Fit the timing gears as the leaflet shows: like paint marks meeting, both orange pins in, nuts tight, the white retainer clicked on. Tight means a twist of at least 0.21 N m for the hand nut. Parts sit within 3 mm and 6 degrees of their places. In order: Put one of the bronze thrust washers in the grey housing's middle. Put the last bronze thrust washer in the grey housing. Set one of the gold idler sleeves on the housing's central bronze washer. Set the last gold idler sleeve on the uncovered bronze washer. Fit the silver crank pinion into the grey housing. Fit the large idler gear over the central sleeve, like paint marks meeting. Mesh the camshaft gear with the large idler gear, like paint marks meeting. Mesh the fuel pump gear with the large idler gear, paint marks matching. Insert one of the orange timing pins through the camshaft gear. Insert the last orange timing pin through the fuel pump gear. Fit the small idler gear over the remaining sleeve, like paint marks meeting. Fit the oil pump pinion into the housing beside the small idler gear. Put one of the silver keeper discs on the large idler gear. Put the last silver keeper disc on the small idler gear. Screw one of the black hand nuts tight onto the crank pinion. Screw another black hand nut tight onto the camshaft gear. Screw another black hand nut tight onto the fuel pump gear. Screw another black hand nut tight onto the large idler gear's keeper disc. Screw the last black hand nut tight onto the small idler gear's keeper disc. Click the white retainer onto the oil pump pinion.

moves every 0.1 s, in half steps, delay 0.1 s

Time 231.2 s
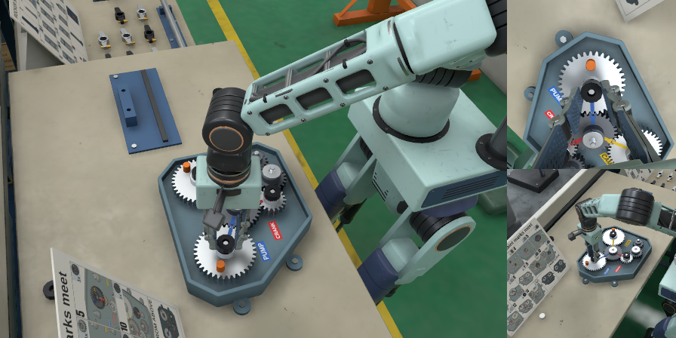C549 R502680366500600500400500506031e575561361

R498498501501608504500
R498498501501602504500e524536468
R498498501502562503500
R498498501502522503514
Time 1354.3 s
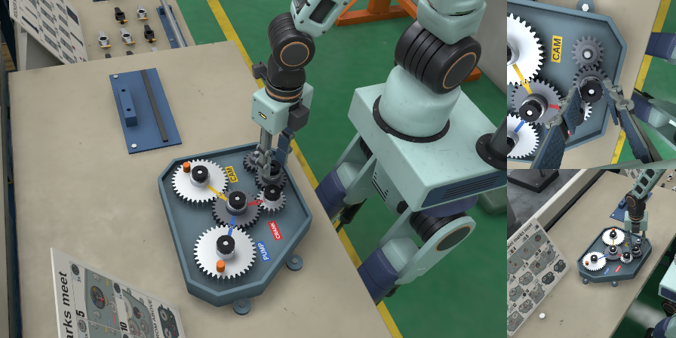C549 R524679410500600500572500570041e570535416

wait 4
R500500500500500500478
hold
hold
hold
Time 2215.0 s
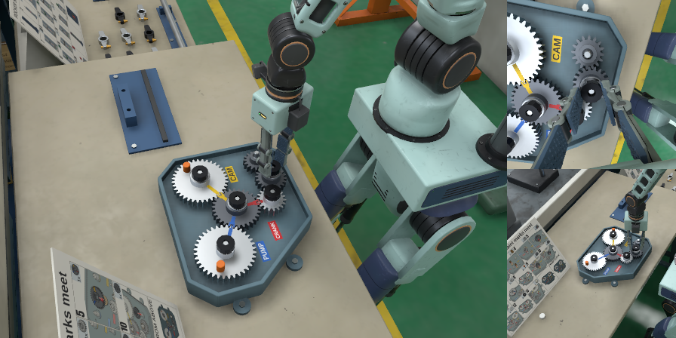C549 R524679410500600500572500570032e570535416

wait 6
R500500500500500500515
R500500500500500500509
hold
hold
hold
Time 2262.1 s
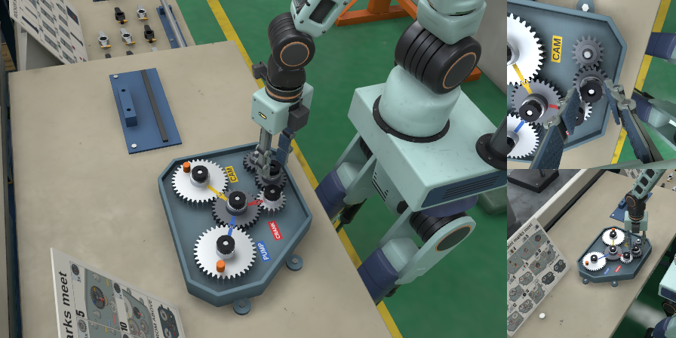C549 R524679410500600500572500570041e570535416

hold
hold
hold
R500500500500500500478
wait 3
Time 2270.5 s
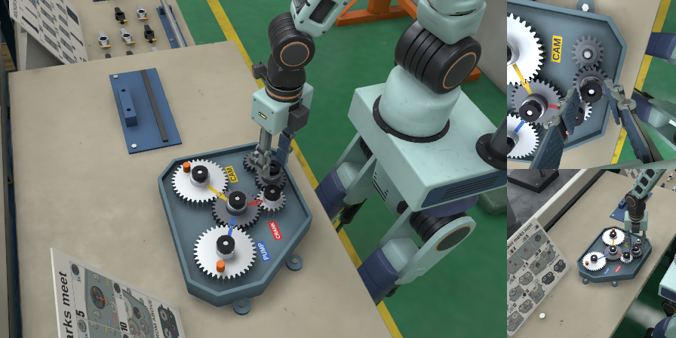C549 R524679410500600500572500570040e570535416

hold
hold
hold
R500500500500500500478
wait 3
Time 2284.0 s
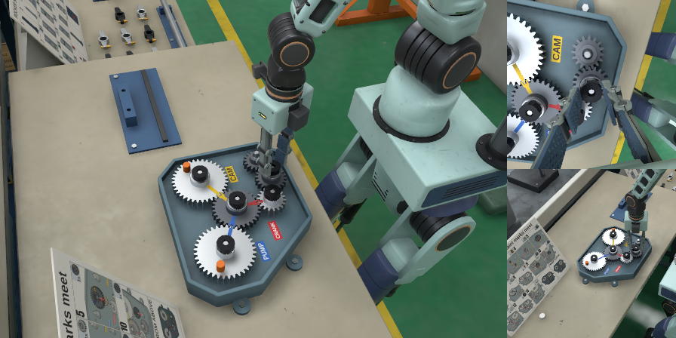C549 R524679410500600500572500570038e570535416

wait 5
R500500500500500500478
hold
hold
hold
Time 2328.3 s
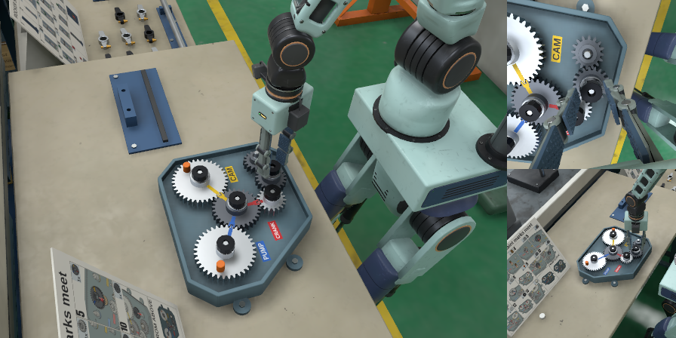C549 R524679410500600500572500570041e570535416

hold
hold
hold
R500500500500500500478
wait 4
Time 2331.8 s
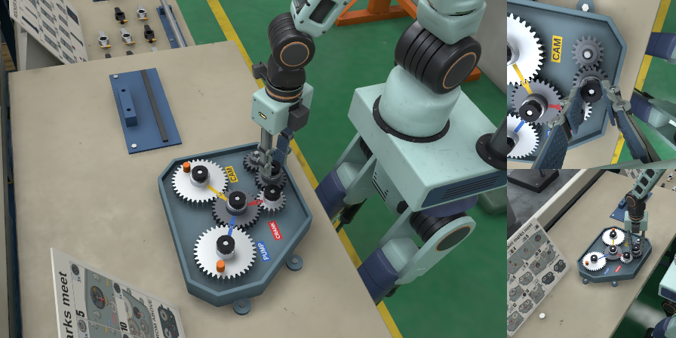C549 R524679410500600500572500570032e570535416

hold
hold
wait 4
R500500500500500500478
hold
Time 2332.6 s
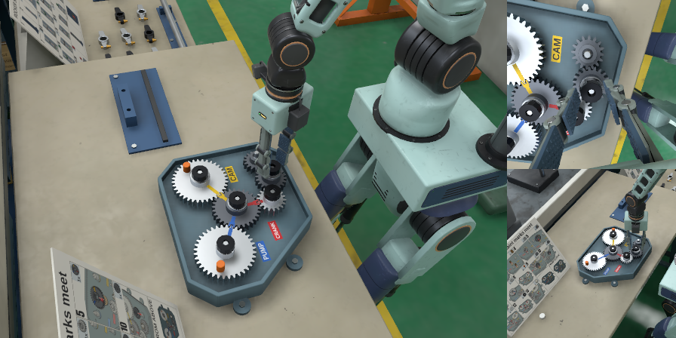C549 R524679410500600500572500570041e570535416

hold
hold
hold
hold
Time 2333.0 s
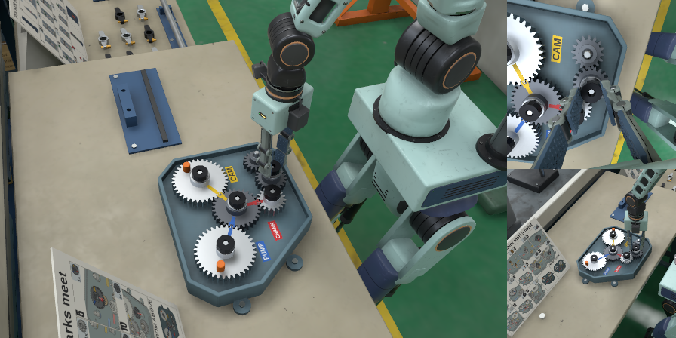C549 R524679410500600500572500570032e570535416

hold
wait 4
R500500500500500500515
R500500500500500500509
hold
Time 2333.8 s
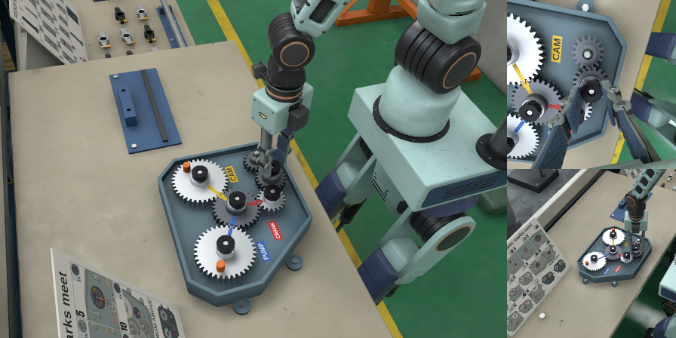C549 R524679410500600500572500570035e570535416

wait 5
R500500500500500500478
hold
hold
hold
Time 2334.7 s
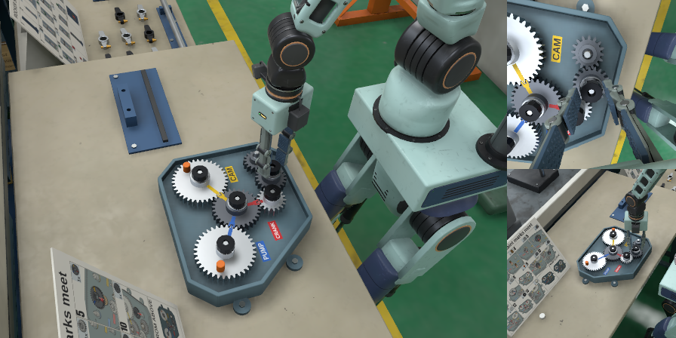C549 R524679410500600500572500570034e570535416

hold
hold
hold
hold
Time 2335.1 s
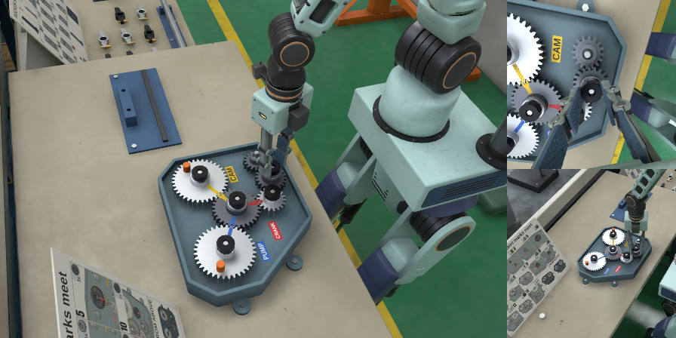C549 R524679410500600500572500570031e570535416

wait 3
R500500500500500500514
R500500500500500500509
hold
hold
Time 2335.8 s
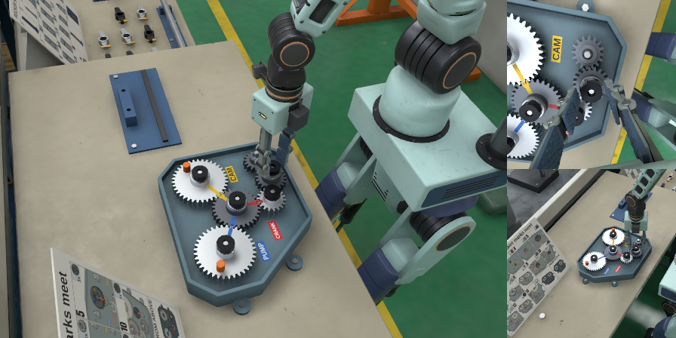C549 R524679410500600500572500570040e570535416

hold
hold
hold
hold
R500500500500500500478
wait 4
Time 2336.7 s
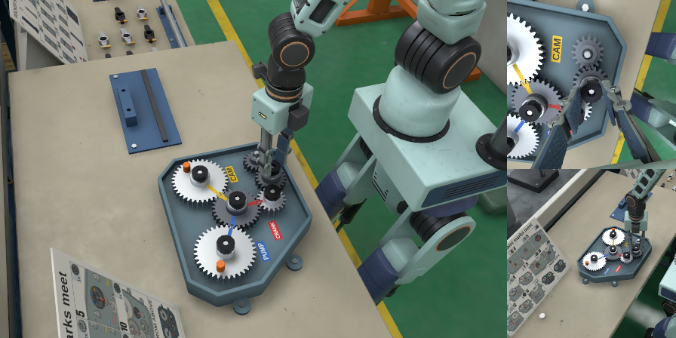C549 R524679410500600500572500570032e570535416

hold
hold
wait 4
R500500500500500500515
R500500500500500500509
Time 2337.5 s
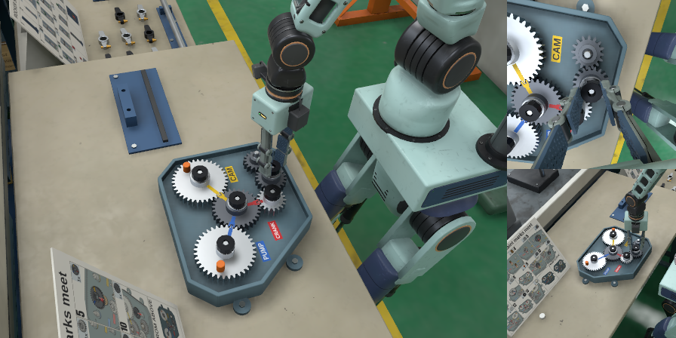C549 R524679410500600500572500570031e570535416

hold
hold
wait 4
R500500500500500500478
hold
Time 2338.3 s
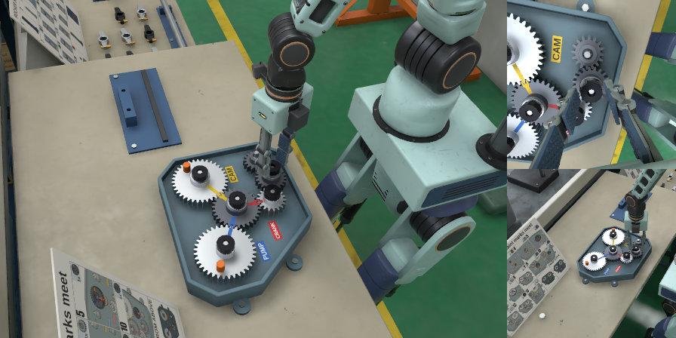C549 R524679410500600500572500570041e570535416

hold
hold
hold
hold
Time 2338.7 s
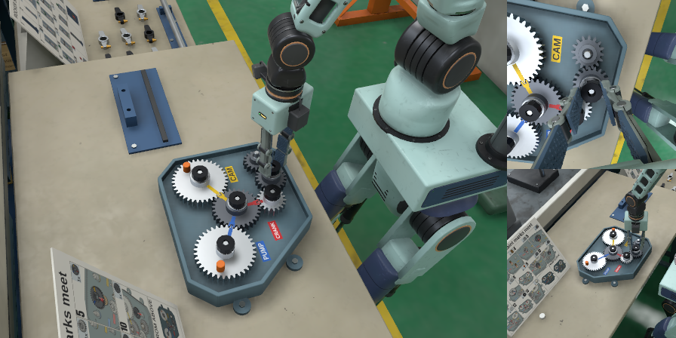C549 R524679410500600500572500570032e570535416

hold
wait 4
R500500500500500500515
R500500500500500500509
hold
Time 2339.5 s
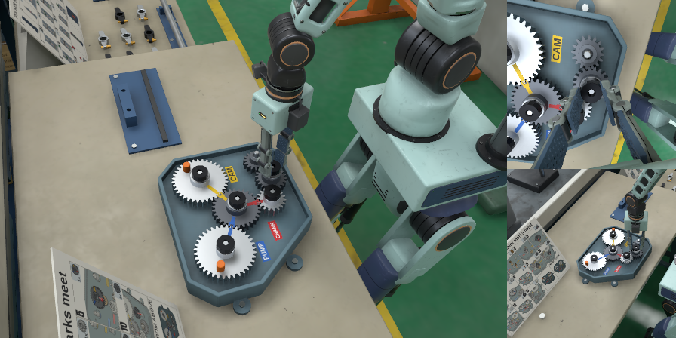C549 R524679410500600500572500570032e570535416

hold
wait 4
R500500500500500500478
hold
hold
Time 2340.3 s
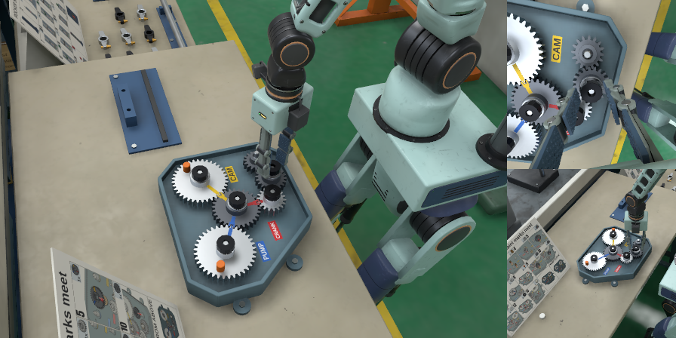C549 R524679410500600500572500570037e570535416

hold
hold
hold
hold
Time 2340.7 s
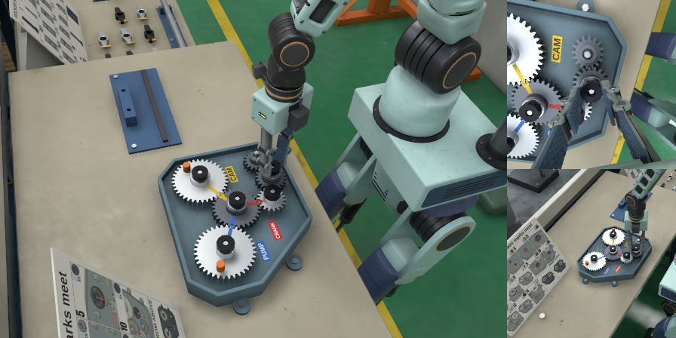C549 R524679410500600500572500570031e570535416

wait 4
R500500500500500500515
R500500500500500500509
hold
hold
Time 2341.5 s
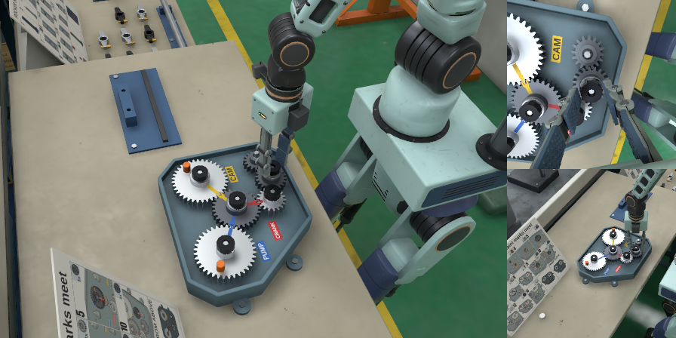C549 R524679410500600500572500570041e570535416

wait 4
R500500500500500500478
hold
hold
hold
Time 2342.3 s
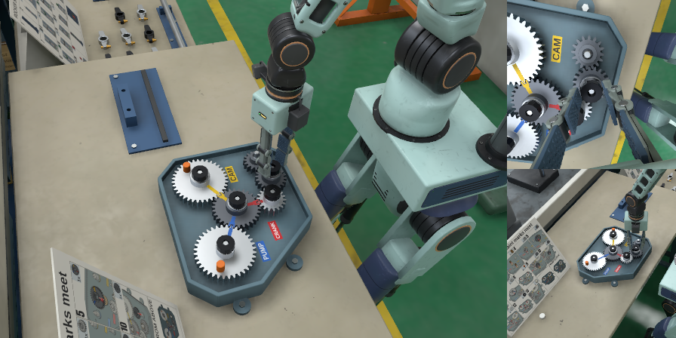C549 R524679410500600500572500570033e570535416

hold
hold
hold
hold
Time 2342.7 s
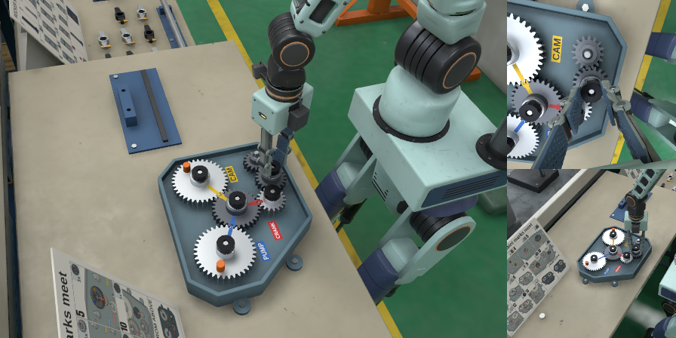C549 R524679410500600500572500570031e570535416

hold
hold
hold
R500500500500500500514
R500500500500500500509
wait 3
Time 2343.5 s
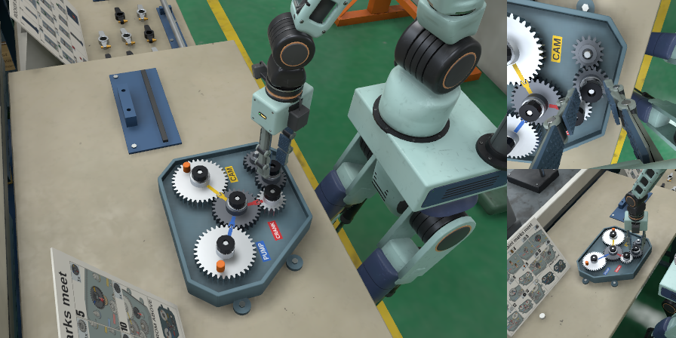C549 R524679410500600500572500570041e570535416

hold
hold
hold
R500500500500500500478
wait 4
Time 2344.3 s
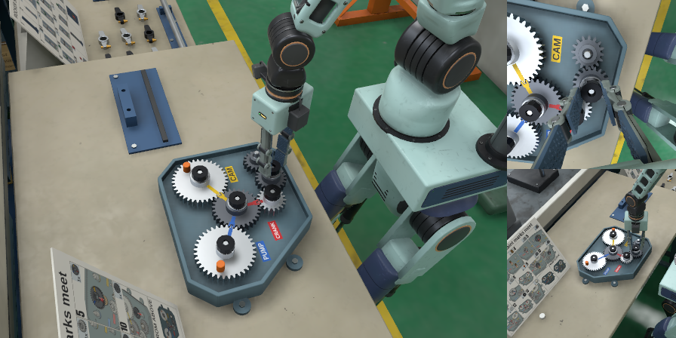C549 R524679410500600500572500570032e570535416

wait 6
R500500500500500500514
R500500500500500500509
hold
hold
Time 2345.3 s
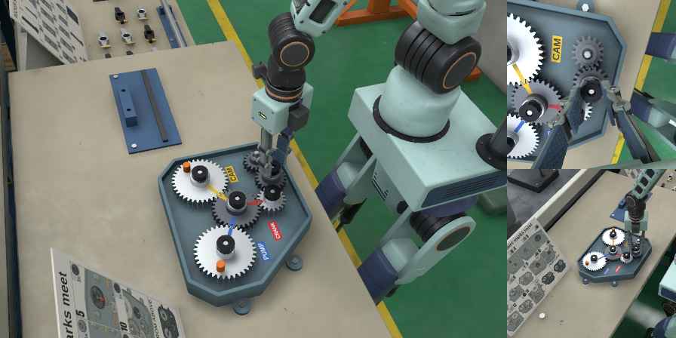C549 R524679410500600500572500570031e570535416

hold
hold
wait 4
R500500500500500500478
hold
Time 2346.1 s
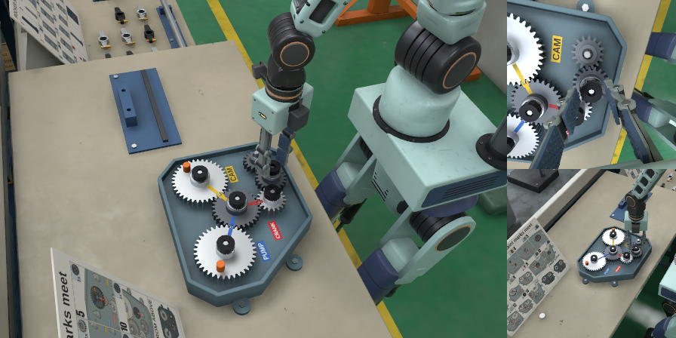C549 R524679410500600500572500570041e570535416

hold
hold
hold
hold
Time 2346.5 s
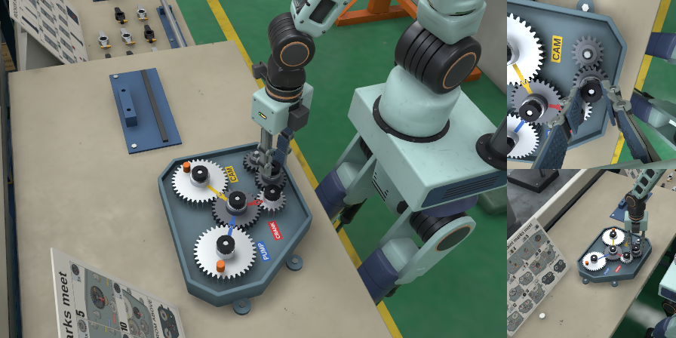C549 R524679410500600500572500570032e570535416

hold
hold
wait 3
R500500500500500500514
R500500500500500500509
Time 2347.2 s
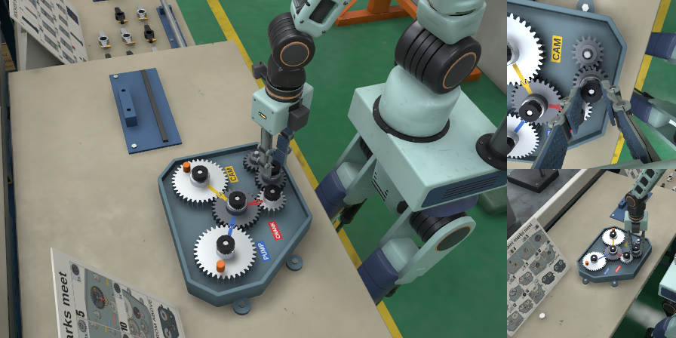C549 R524679410500600500572500570032e570535416

hold
hold
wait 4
R500500500500500500478
hold
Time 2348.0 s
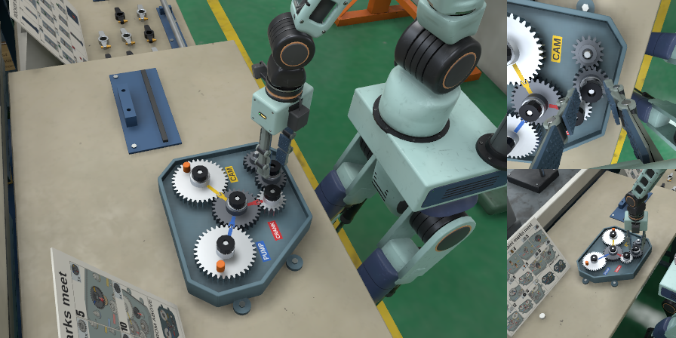C549 R524679410500600500572500570040e570535416

hold
hold
hold
hold
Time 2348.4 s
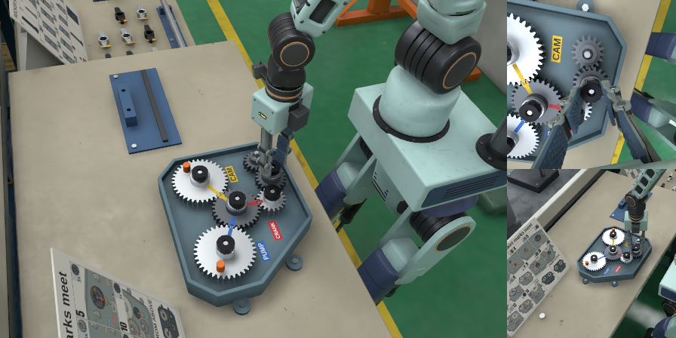C549 R524679410500600500572500570032e570535416

hold
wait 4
R500500500500500500515
R500500500500500500509
hold
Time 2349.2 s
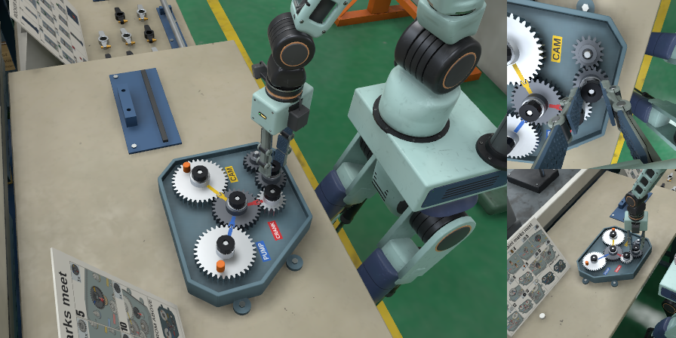C549 R524679410500600500572500570034e570535416

hold
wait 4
R500500500500500500478
hold
hold
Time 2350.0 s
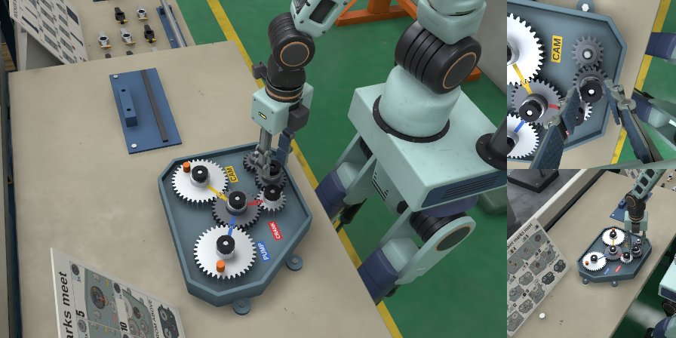C549 R524679410500600500572500570040e570535416

hold
hold
hold
hold
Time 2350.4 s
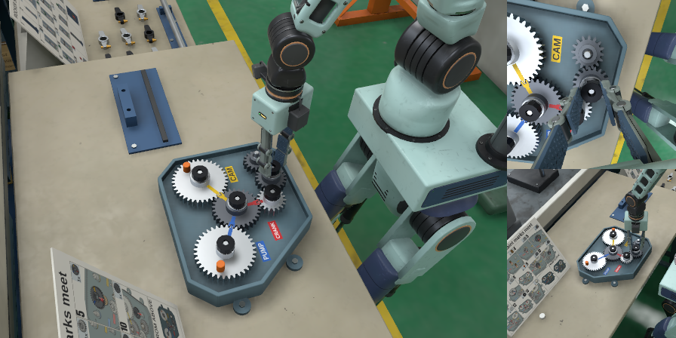C549 R524679410500600500572500570031e570535416

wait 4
R500500500500500500514
R500500500500500500509
hold
hold
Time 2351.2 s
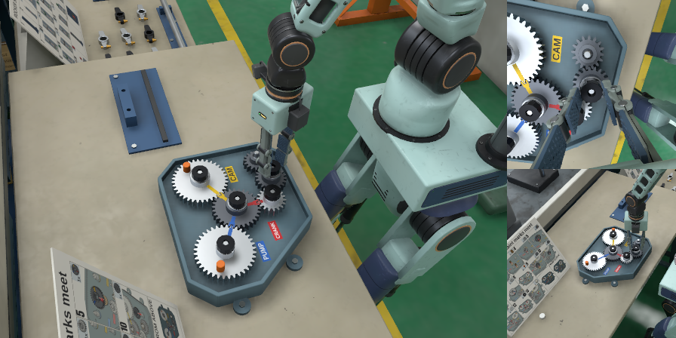C549 R524679410500600500572500570039e570535416

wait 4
R500500500500500500478
hold
hold
hold
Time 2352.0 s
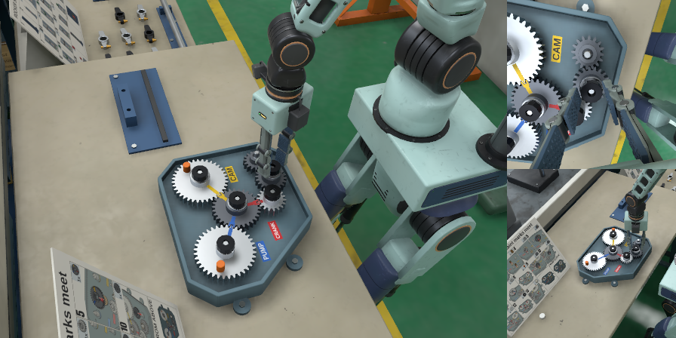C549 R524679410500600500572500570033e570535416

hold
hold
hold
hold
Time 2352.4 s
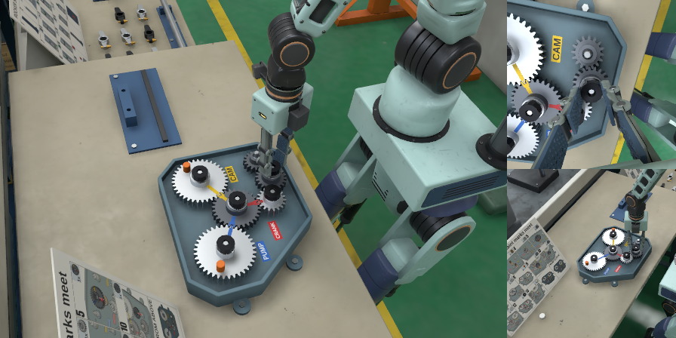C549 R524679410500600500572500570031e570535416

hold
hold
hold
R500500500500500500514
R500500500500500500509
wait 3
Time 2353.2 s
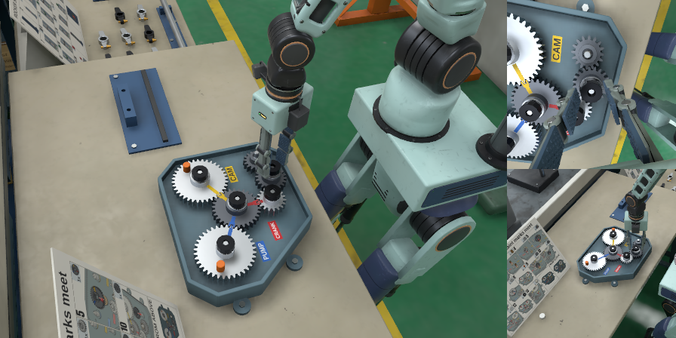C549 R524679410500600500572500570041e570535416

hold
hold
hold
R500500500500500500478
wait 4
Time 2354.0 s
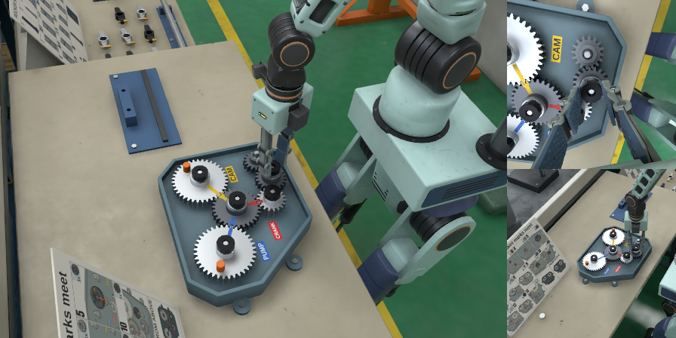C549 R524679410500600500572500570032e570535416

hold
hold
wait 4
R500500500500500500514
R500500500500500500509
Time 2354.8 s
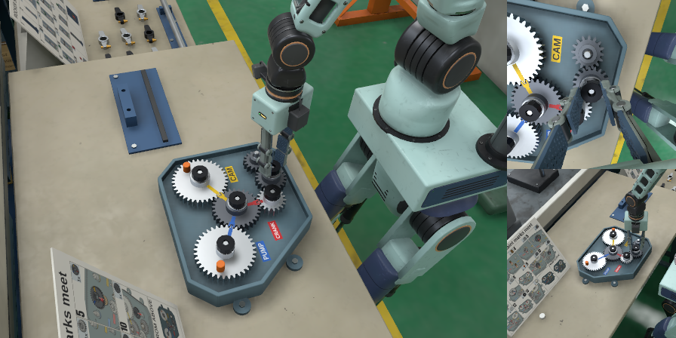C549 R524679410500600500572500570031e570535416

hold
hold
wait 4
R500500500500500500478
hold
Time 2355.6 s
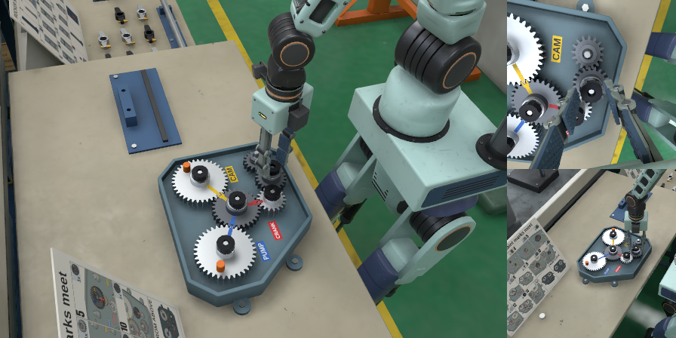C549 R524679410500600500572500570041e570535416

hold
hold
hold
hold
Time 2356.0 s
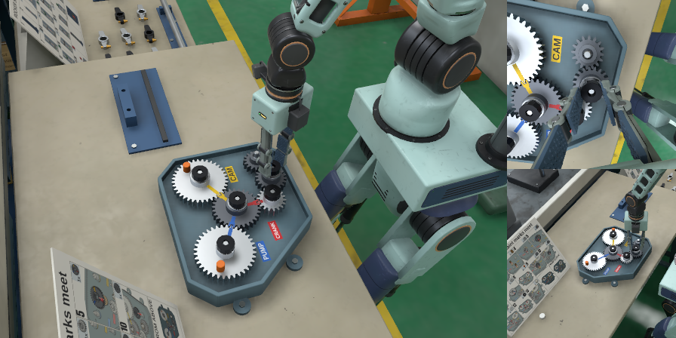C549 R524679410500600500572500570032e570535416

hold
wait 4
R500500500500500500514
R500500500500500500509
hold
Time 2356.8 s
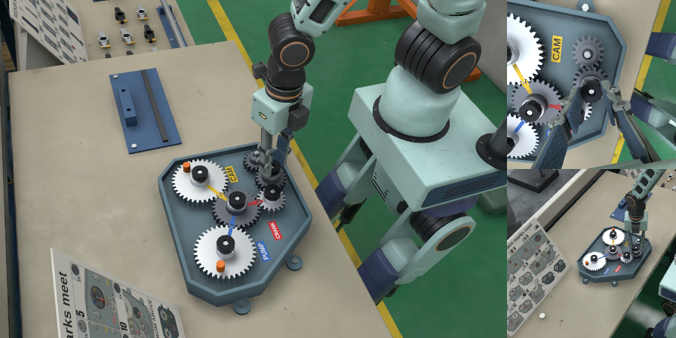C549 R524679410500600500572500570033e570535416

hold
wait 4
R500500500500500500478
hold
hold
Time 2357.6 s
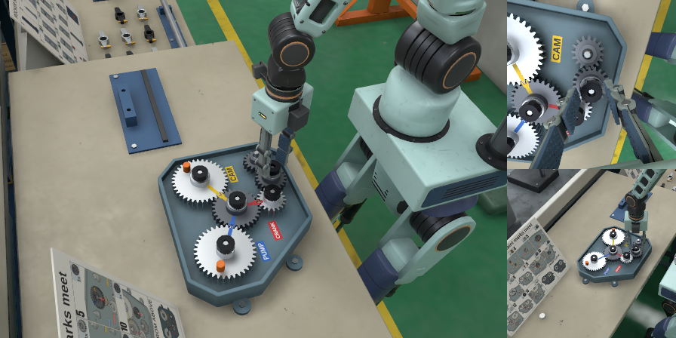C549 R524679410500600500572500570037e570535416

hold
hold
hold
hold
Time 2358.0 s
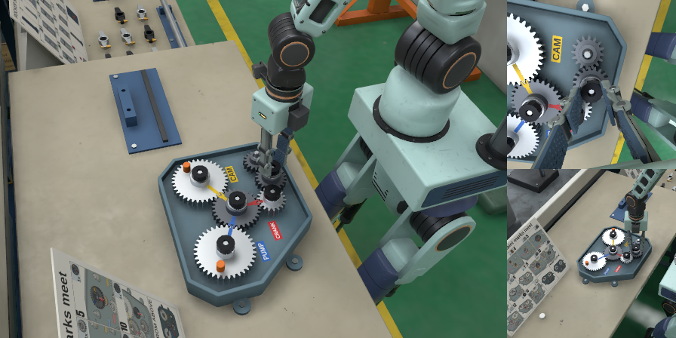C549 R524679410500600500572500570031e570535416

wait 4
R500500500500500500514
R500500500500500500509
hold
hold
